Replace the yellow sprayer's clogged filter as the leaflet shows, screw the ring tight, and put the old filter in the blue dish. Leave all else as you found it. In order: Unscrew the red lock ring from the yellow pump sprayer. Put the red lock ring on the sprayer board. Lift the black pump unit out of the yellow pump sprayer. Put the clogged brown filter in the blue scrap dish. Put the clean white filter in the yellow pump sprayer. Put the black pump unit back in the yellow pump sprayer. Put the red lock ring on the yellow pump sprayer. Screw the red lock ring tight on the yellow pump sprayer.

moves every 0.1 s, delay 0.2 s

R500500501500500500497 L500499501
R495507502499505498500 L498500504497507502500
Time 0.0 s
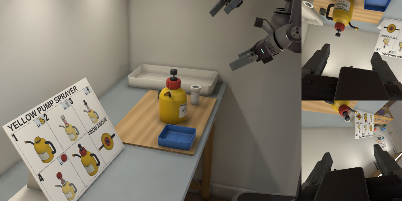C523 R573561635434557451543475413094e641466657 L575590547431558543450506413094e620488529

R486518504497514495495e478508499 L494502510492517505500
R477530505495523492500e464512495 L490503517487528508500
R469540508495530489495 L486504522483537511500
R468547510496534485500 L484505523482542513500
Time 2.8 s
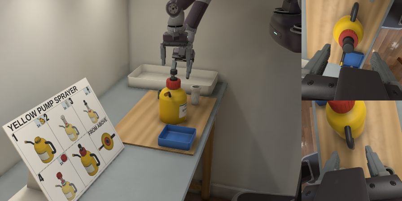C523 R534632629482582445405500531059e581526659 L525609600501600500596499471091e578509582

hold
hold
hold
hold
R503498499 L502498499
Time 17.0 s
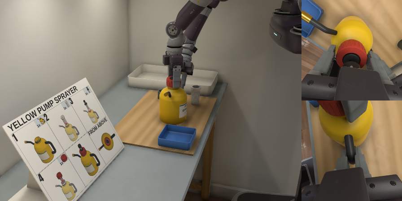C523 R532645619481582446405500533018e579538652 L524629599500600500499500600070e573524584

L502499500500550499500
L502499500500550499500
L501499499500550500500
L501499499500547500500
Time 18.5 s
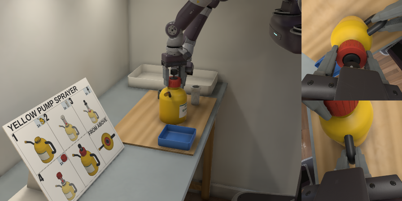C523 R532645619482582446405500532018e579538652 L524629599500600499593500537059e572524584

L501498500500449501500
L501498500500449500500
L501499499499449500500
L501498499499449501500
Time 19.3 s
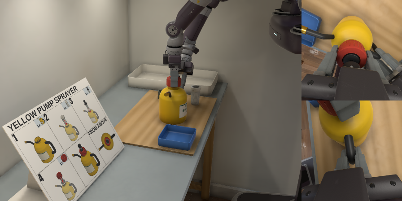C523 R532645619482582445405500532018e579538652 L524629599500600500484500599059e572523583

L501499499499449500500
L502499499499449500500
L502499499498449500500
L502498500498449499500
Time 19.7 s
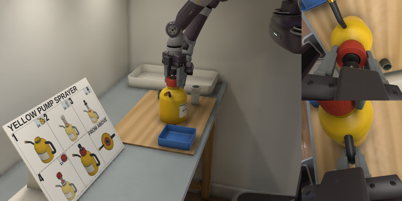C523 R532645619482582446405500532018e579538652 L524629599500600500420500561059e572523583

L502498500499449499500
L502498500500452499500
L501496499500470500500
L501493499
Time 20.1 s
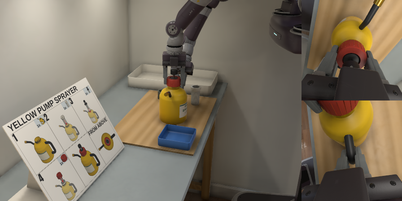C523 R532645619482582446405500532018e579538652 L524629599501600499401501490059e572523584

hold
L502497500500500500500
hold
L501499500
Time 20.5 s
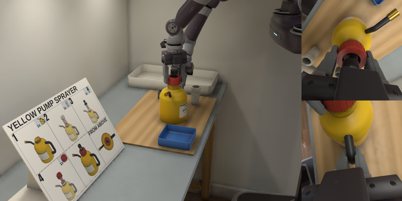C523 R532645619482582446405500532018e579538652 L524627599500600500404500473059e573521583

R501499500500500500532 L501497500500501500500
L501487500500508500500
L502474500500517500500
L502461499500531500500
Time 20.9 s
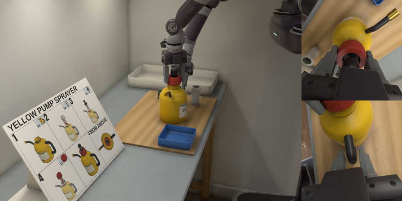C523 R532645619482582446405500532050e579538652 L524625599500600500403500477059e573520583

L506455496500542499500
L518462485500546499500
R502497501 L530474474500547499500
R503489506 L538490467500546499500
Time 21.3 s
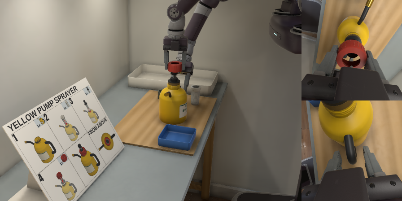C523 R532645619482582446405500532050e579538652 L527609596500600500405500531059e578506581

R505479512 L539504465500546499500
R507468517502503499500 L534522470500546499500
R507460518504507498500 L527536477499547499500
R504454511505508497500 L518545485499548500500
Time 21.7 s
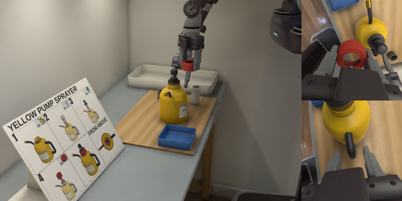C523 R533637624481582447406500534050e581529655 L542610583500600500447500584059e584498574

R502452502506507496500 L510548491500548501500
R500452492506505496500 L505549496501548501500
R498455483506503496500 L502549498501547501500
R494464472506502496500 L501550499500546501500
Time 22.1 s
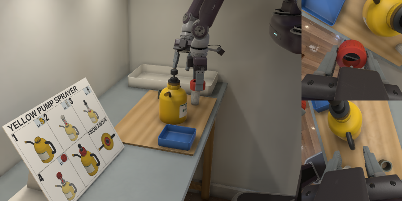C523 R534617626479587456410501544050e585509653 L547631579500600500515500599059e578511573

R490474463506500496500 L501550500500541501500
R487488459506499497500 L501551501500525501500
R487500459506499498500 L501550500500509501500
R490505467504500499500 L500543500
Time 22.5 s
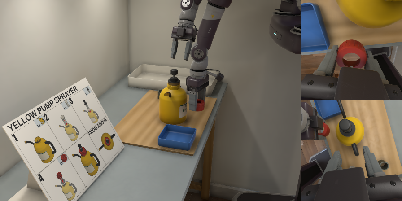C523 R529606612483592464411501545050e587502642 L547653579501600500565500576059e573530574

R493505478503500500500 L500533501
R498502490 L501521501
R501500497 L501512501500500501500
L501504501
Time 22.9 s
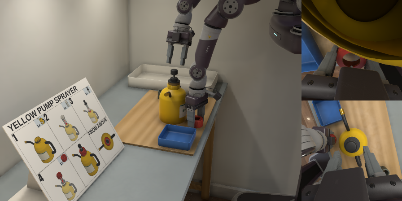C523 R526609601485594469411500545050e585508634 L547668578501600500566500575059e572545574

L501501501
hold
hold
hold
hold
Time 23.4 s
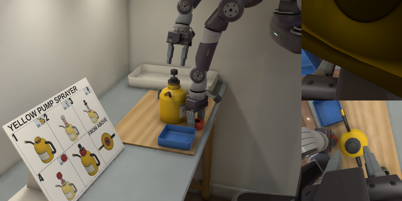C523 R526609601484594469411500545050e585508634 L547669578500600500566500575059e572546574

R501499502
hold
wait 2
R500507498
R498517496500501500494
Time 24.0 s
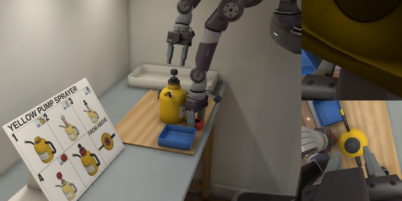C523 R526609602484594469411500545050e585508634 L547669578500600500566500575059e572546574

R497524493
R497525492499501500496
R498521493
R499514495
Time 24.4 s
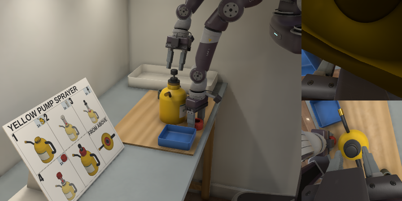C523 R525616599485594469411500545042e582516632 L547669578500600500566500575059e572546574

R499506498
R500501500
hold
R501499500500500500475 L501501501500500500517
